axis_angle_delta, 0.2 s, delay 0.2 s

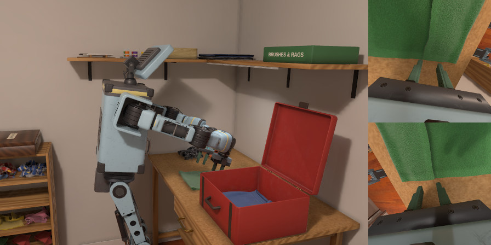R 479 -131 84, -34 0 -94, 94 -1 -34, 33. L 476 122 79, -33 0 -94, -94 0 33, 36. Base. Camera -195 -1768 767, 27 94 -21, 96 -28 2

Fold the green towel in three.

right position: 5.0 0.2 1.9; rotation: -0.01 -1.00 -0.01 11.1; gripper: 4.1
left position: 5.0 -0.2 1.9; rotation: 0.02 -1.00 0.00 11.2; gripper: 4.2
base: 0.0 0.0 0.0
